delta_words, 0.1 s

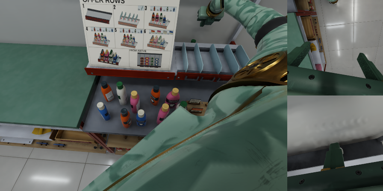R 335 382 743, 5 80 59, 100 -1 -8, 0. L -474 106 -103, -1 100 0, -40 0 -92, 110. Base. Head -41 56. Camera 1455, 0 83 55, 100 0 0

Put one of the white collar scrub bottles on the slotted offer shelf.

R right 0 open 1 L right 0 B500500500
